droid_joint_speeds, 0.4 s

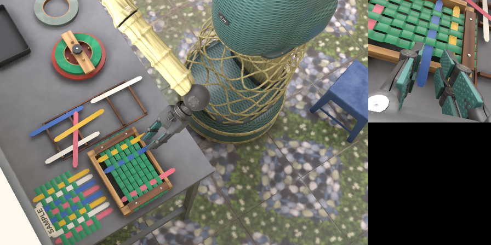R joints 110 3 73 108 60 85 115, 693 222 75, 72 -6 -69, -8 -100 0, 27. Torso joints 485. Base. Camera 1064 710 1684, -29 -27 -92, -79 61 7

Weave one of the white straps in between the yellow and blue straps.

[0.10, 0.31, -0.03, 0.48, -0.03, 0.09, 0.16, 0.76, -0.001, 0.000, 0.000, 0.000]
